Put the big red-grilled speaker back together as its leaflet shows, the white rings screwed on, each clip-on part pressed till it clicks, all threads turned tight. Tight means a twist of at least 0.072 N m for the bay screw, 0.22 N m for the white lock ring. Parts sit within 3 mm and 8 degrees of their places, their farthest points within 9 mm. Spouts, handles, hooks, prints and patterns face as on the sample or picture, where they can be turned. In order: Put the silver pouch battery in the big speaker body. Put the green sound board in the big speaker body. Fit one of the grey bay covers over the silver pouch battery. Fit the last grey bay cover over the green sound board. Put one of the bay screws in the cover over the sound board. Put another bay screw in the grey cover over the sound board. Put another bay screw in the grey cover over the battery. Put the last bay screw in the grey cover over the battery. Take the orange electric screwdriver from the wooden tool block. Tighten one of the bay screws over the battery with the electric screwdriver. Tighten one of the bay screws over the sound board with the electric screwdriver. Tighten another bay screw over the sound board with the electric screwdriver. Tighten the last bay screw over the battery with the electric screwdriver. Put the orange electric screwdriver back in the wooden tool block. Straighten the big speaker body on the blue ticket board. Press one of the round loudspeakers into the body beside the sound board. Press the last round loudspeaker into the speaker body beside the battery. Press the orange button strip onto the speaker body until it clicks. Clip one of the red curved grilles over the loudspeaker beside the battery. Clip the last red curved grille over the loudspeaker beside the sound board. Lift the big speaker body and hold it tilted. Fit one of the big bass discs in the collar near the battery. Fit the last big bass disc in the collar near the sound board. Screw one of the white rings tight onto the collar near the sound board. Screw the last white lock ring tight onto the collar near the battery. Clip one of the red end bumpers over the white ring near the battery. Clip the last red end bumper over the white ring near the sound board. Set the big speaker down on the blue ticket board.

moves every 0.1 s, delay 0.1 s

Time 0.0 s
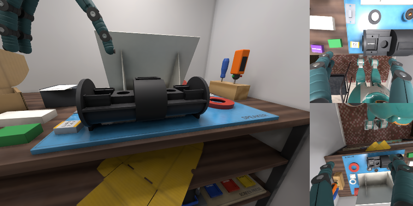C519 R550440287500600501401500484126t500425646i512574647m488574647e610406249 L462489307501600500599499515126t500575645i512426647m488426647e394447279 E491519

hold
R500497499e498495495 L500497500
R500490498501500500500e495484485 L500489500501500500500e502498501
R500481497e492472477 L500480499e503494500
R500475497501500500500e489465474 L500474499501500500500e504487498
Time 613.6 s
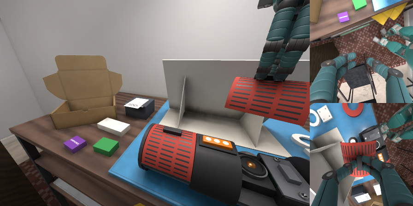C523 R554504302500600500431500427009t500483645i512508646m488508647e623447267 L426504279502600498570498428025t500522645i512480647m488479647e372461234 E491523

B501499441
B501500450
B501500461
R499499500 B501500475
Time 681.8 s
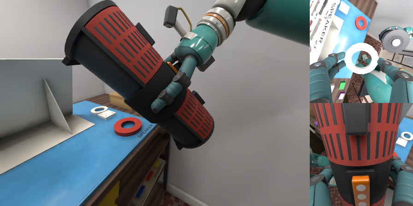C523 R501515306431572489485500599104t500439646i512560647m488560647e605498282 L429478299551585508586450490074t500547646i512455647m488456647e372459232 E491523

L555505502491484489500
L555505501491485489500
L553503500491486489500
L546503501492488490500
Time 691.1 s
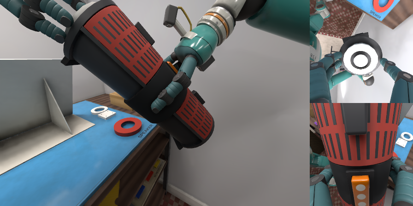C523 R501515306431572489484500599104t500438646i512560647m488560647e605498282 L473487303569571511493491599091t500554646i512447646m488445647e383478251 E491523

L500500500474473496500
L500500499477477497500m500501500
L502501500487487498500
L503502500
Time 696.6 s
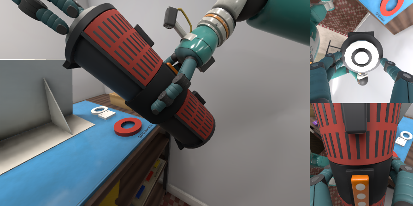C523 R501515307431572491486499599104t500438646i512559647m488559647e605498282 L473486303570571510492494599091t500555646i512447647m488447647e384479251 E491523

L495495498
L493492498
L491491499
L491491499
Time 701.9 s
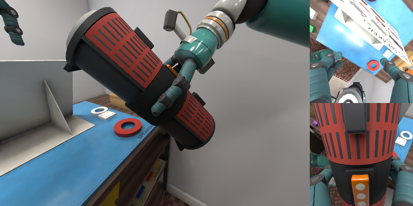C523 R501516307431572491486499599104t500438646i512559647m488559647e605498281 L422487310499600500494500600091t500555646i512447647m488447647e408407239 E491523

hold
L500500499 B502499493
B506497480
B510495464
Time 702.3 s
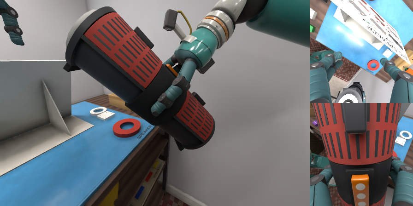C523 R501516307431572491486499599104t500438646i512559647m488559647e605498282 L422486310499600501495499600091t500555646i512447647m488447647e408407240 E491523

B513492451
B516490441
B518489434
B519489429
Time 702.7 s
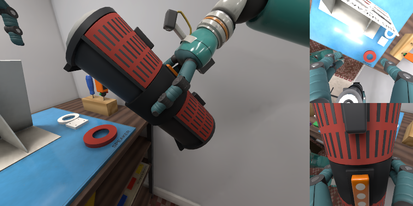C523 R501516307431572491486499599104t500438646i512559647m488559647e605498281 L423486310499600500495500600091t500555646i512447647m488447647e408407239 E491523

B518489430
B517489434
B516491442
B513493452
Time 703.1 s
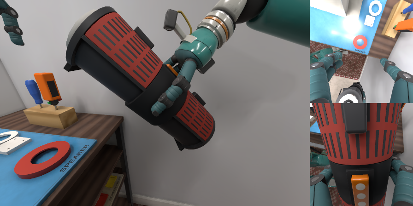C523 R501516307431572491486499599104t500438646i512559647m488559647e605498281 L422486310499600500494500600091t500555646i512447647m488447647e408407239 E491523

B509495465
B505497480
hold
hold
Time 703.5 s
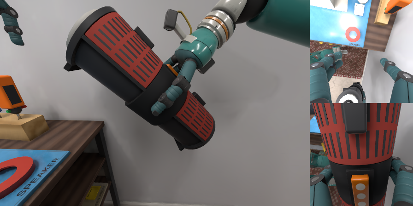C523 R501516307431572491486499599104t500438646i512559647m488559647e605498281 L422486310499600500494500600091t500555646i512447647m488447647e408407239 E491523

hold
hold
hold
hold
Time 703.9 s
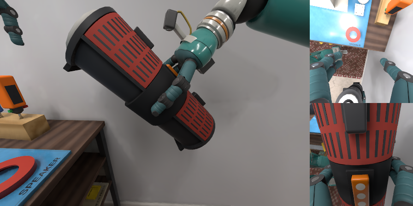C523 R501516307431572491486499599104t500438646i512559647m488559647e605498281 L422487310499600500495500600091t500555646i512447647m488447647e408407239 E491523

hold
hold
B501500501
B503501505
B505501507
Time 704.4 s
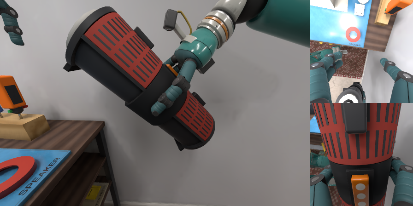C523 R501516307431572491486499599104t500438646i512559647m488559647e605498282 L422486310499600500494500600091t500555646i512447647m488447647e408407239 E491523

hold
hold
hold
hold
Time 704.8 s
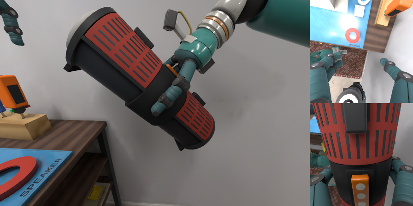C523 R501516307431572491486499599104t500438646i512559647m488559647e605498281 L422486310499600500495500600091t500555646i512447647m488447647e408407239 E491523

hold
hold
hold
hold
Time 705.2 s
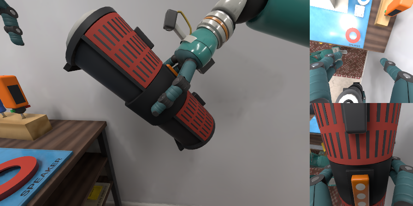C523 R501516307431572491486499599104t500438646i512559647m488559647e605498281 L422487310499600500494500600091t500555646i512447647m488447647e408407239 E491523

hold
L496500503500497500500t500501500i500499500m500499500
L491500507500493500500e496505505
L485500514500487500500e491512508
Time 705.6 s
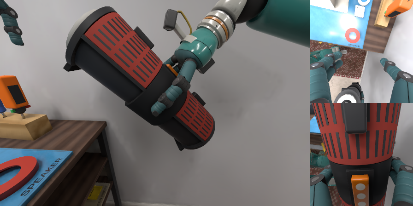C523 R501516307431572491486499599104t500438646i512559647m488559647e605498282 L421486311499600500490500599092t500555646i512446647m488446647e407408240 E491523

Re501500502 L477500520500480500500e489519513
L468502525500473500500e489524517
L463505526501467500500e488528519
L462518517500463500500e482532513
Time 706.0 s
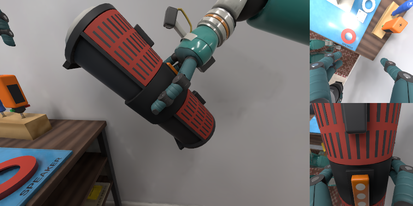C523 R501516307431572491486499599104t500438646i512559647m488559647e605498281 L408487321499600501452499588092t500555646i512446647m488446647e402418247 E491523

L462532504500462500500e475532505
L464537494501462500500e470529493
L467541487501462500500e471527489
R501498499 L467545484500462500500e476525489
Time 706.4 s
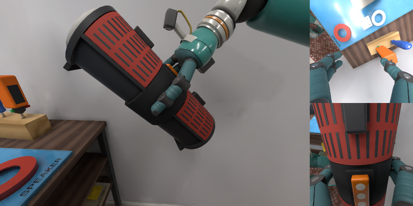C523 R501516307431572491486499599104t500438646i512559647m488559647e605498282 L392504320500600500411500546092t500555646i512446647m488446647e391432247 E491523

L467544485500462500500e482520490
L468544485500462500500e483522491
L467546484500462500500
L467545485500462500500
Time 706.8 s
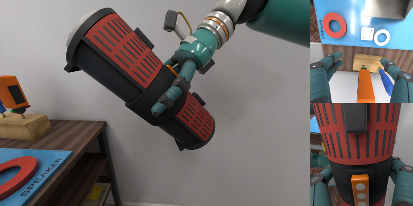C523 R501517307431572490486499599104t500438646i512559647m488559647e605498281 L377524313500600500401500490092t500555646i512446647m488446647e383442243 E491523

L467544485500463500500
L468543485500464500500
L470541486500465500500
L474535489500471500500
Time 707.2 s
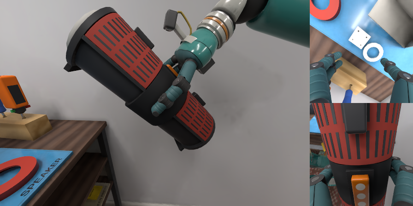C523 R501516307431572491486499599104t500438646i512559647m488559647e605498281 L363543307500600499421500439092t500555646i512446647m488446647e379452242 E491523

L480527491500478500500
L487518494501484501500
L492511496500490501500
L496505498500495500500
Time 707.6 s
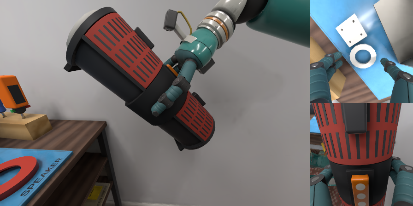C523 R501516307431572491486499599104t500438646i512559647m488559647e605498281 L356552304500600500439499420092t500555646i512446647m488446647e378458243 E491523

hold
L500499500
hold
L500500500
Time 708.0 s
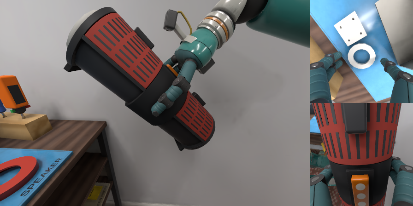C523 R501516307431572491486499599104t500438646i512559647m488559647e605498281 L356553304500600500441500420092t500555646i512446647m488446647e378458243 E491523

L498503501
L496507501
L497511501
L499513500
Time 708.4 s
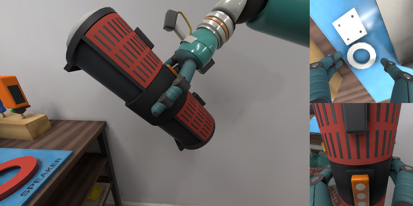C523 R501516307431572491486499599104t500438646i512559647m488559647e605498281 L355555305500600500440500420092t500555646i512446647m488446647e379460244 E491523

L500512500
L500509500
L500505500
hold
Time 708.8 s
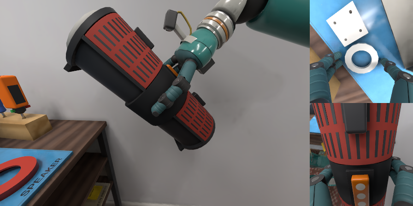C523 R501516307431572491486499599104t500438646i512559647m488559647e605498281 L355560305500600500440500420092t500555646i512446647m488446647e379464245 E491523

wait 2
Lt500494500i500504500m500503500
hold
Li500504500m500504500
Li500504500m500504500
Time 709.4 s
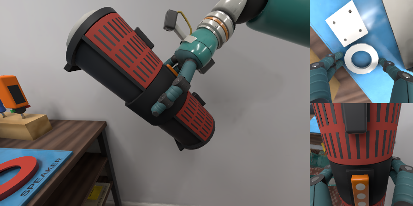C523 R501516307431572491486499599104t500438646i512559647m488559647e605498281 L355560305500600500440500420084t500550646i512449647m488449647e379464245 E491523

Li500504500
Lt500499500i500504500m500504500
Lt500498500i500504500m500504500
Lt500497500i500505500m500504500
Lt500497500m500504500
Lt500501500i500499500m500504500
Lt500495500i500503500
Lt500488499i500508499m500507499
Lt500482499i500513499m500511499
Lt500484499
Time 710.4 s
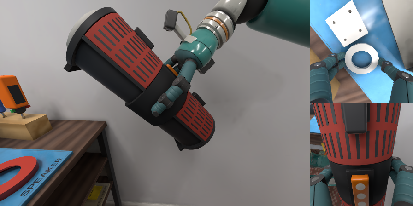C523 R501516307431572491486499599104t500438646i512559647m488559647e605498281 L355560305500600500440500420074t500547646i512456647m488455647e379464245 E491523

Lt500482498i500514499m500513499
Lt500483498
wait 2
R500492499
R500488499499502500500 L500499500
R500488499491510498500 L500494500500499500500
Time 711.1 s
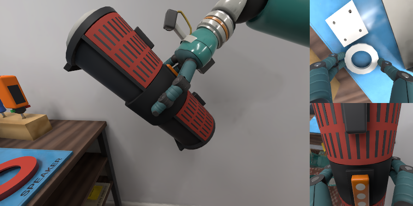C523 R501515307431572491486500599104t500438646i512559647m488559647e605497282 L355560305500600500440500420074t500547645i512456647m488455647e379464245 E491523

R500491499482518497500 L500487500500498500500
R500493500477523497500 L501478499500497500500
R500496500476526496500 L505472499500494499500
R501498499475527496500 L517470499500485497500
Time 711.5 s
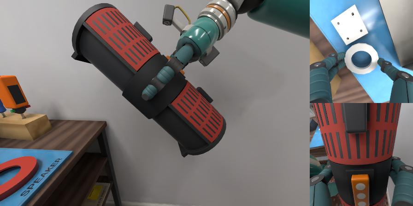C523 R500512306431572490515527595104t500439646i512560647m488560647e605495283 L355553305500600500444500417074t500547645i512456647m488455647e378458242 E491523

R501499499475526496500 L530471499500476494500
R501499499475526496500 L540471498499469492500
R500498500475527496500 L546471498498464490500
R500498500475526497500 L548471497497463489500
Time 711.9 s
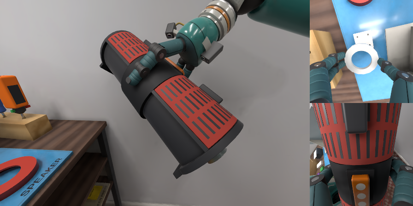C523 R500513306431572490550557565104t500439646i512560647m488560647e606494283 L370540304509600501480503402074t500547645i512456647m488455647e377448236 E491523

R500499500474526497500 L549471497495463489500e497487486
R501500499474526496500 L549471498494462489500e498488488
R501500499475526495500 L548472498493462488500e501486492
R501499500475526496500 L548471497491463488500
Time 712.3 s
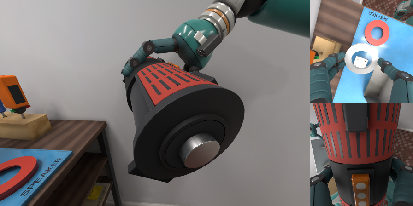C523 R500513306430571490568570521104t500439646i512560647m488560647e606494282 L389529304522598504530497405074t500547645i512456647m488455647e376443232 E491523

R501499500474527496500 L549471497490464488500
R501500500474526496500 L549472498488465488500e500494494
R500499500475526496500 L548472498487465487500e501493495
R500499500475526496500 L547473497486465487500e504488497
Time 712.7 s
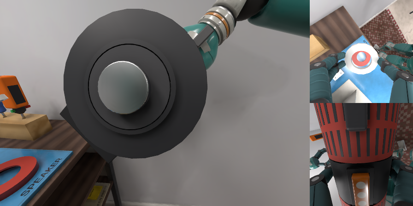C523 R500514306430571489568561459104t500439646i512560647m488560647e607492282 L414515303538592506576473441074t500547645i512456647m488455647e377437229 E491523

R501499499474526496500 L548471497485466487500e504490499
R501500499474526496500 L548472497483467487500e503494501
R501500500474525496500 L549472498482467487500
R501499500476524496500 L548472498481468487500
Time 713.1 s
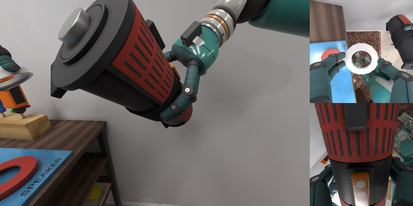C523 R500515306430570489545532417104t500439646i512560647m488560647e608491282 L435502302551585509586449494074t500547645i512456647m488455647e379432229 E491523

R500498500478522496500 L548472497480469486500e506492504
R500498499484516497500 L546473497480471486500
R500499500490510498500 L542476498480473487500
R501499500495505499500 L535480498483478490500
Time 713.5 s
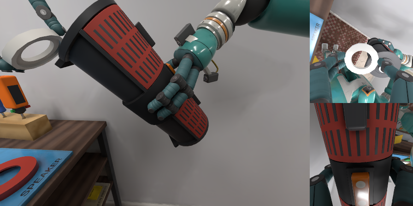C523 R500516306430570489519504402104t500439646i512560647m488560647e608490282 L457490301563577511565440547074t500547645i512456647m488455647e383428232 E491523

L527485498487484492500
L519489499489487493500
R500497500500500500500 L513492499491490495500
L507495499
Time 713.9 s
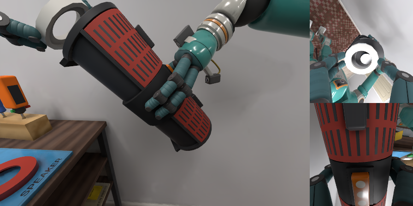C523 R500516306429570489516501401104t500439646i512560647m488560647e608490282 L468484300569572512544446572074t500547645i512456647m488455647e386425233 E491523

L502498499499499499500
L500500500
hold
hold
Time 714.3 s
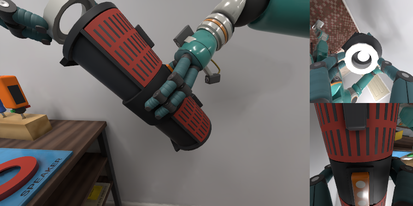C523 R500516306429570489516500401104t500439646i512560647m488560647e608490282 L469483300570571512541447574074t500547645i512456647m488455647e386425233 E491523

hold
L502500502500500503500
L504501505499500505500
L506503504499500504500
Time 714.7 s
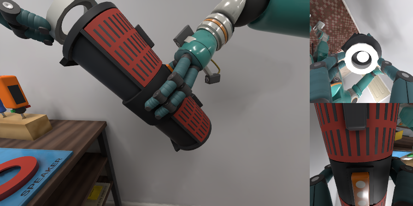C523 R500516306429570489516501401104t500439646i512560647m488560647e608490282 L470484302567573512543449574074t500547645i512456647m488455647e388423235 E491523

L506505502
L505505501
L504504500
L503502500
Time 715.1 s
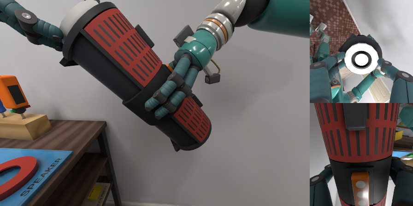C523 R500516306429570489516500401104t500439646i512560647m488560647e608490282 L472486302566574512544450574074t500547645i512456647m488455647e390423238 E491523

hold
hold
hold
L499500499501501501500
L500501499505506501500
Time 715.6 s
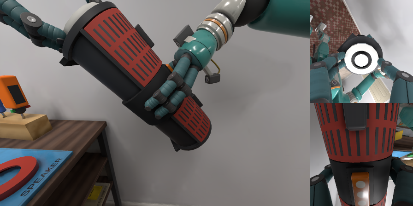C523 R500516306429570489516500401104t500439646i512560647m488560647e608490282 L472486302566574512544450574074t500547645i512456647m488455647e390423238 E491523

L501501500511513502500
L502502500518521503500
L502501500524527504500
L502502499527530505500
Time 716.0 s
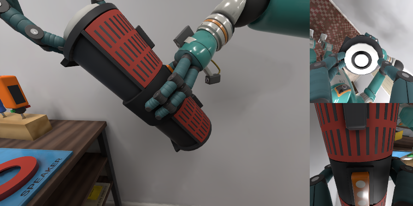C523 R500517306429570489516500401104t500439646i512560647m488560647e608490282 L473487303566574511564437543074t500547645i512456647m488455647e388427239 E491523

L501502499529532505500
R500496499 L501501499529533505500
L501501500529533505500
L501501500530533505500
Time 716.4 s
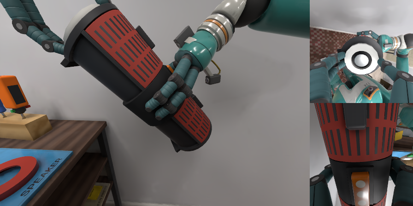C523 R500516306429570489516500401104t500439646i512560647m488560647e608490282 L473487303566574511575437478074t500547645i512456647m488455647e385433240 E491523

L501502499529533505500
L501502499529533505500
L501502500529533505500
L501501500529533505500
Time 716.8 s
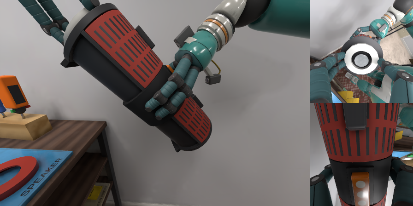C523 R500517306429570489516500401104t500439646i512560647m488560647e608490282 L473487303566574511553465423074t500547645i512456647m488455647e383439241 E491523

L502501500529533505500
L502501499530533505500
L501502499530533505500
L501502499529533504500
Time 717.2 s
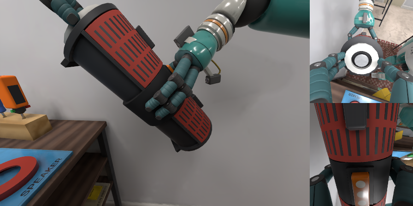C523 R500516306429570489516500401104t500439646i512560647m488560647e608490282 L473487303566574511508508401074t500547645i512456646m488455647e382444242 E491523

Ri500469500 L502502500529533505500
L502501500529533505500
L502501499529533505500
L501502499529533505500
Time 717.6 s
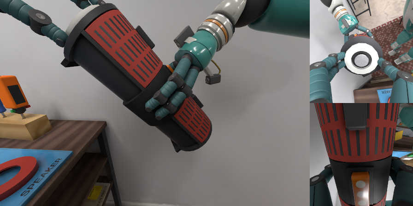C523 R500516306429570489516500401104t500439646i512560647m488560647e608490282 L473487303566574511459548422074t500547645i512456646m488455647e381450244 E491523

L501502499529533505500
L502502500529533505500
L502502500529533506500
L501502500529533506500
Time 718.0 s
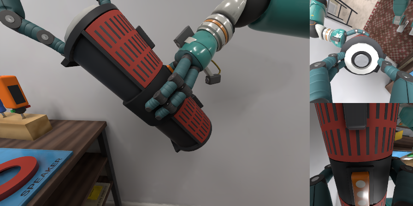C523 R500517306429570489516500401104t500439646i512560647m488560647e608490282 L473487303566574511429567478074t500547645i512456646m488455647e381455245 E491523

L501502499529533506500
L501502500529533506500
L501502500529533506500
L501502500529533505500
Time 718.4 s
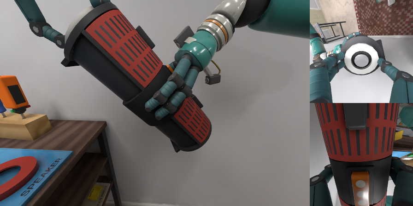C523 R500517306429570489516500401104t500439646i512560647m488560647e608490282 L473487303566575510430556543074t500547645i512456646m488455647e381460247 E491523

L501502500529532505500
L501502500530532506500
L502502500530533506500
L501502500529532506500
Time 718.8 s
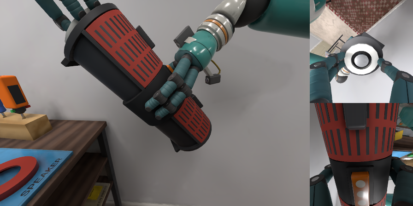C523 R500516306429570489516500401104t500439646i512560647m488560647e608490282 L474487303566575510461522590074t500547645i512456646m488455646e382466249 E491523

L501502500526528505500
L502502500520522504500
L502502500511512502500
L501502500504503501500
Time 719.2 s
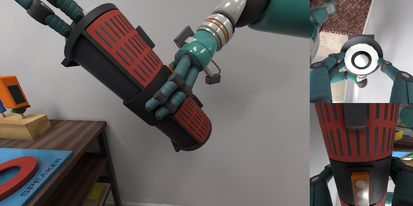C523 R500516306429570489516500401104t500439646i512560647m488560647e608490282 L473487303566575510492493599074t500547645i512456646m488455646e382469250 E491523

hold
hold
L502501500502502500500
L502501500509509502500
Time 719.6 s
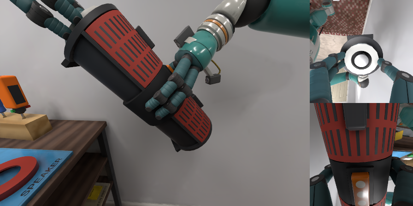C523 R500516306429570489516500401104t500439646i512560647m488560647e608490282 L473487303566575510494491599074t500547645i512456646m488455646e382469250 E491523

L501501500515515503500
L501501500515516502500
L501501500513514502500
L501501500510511502500
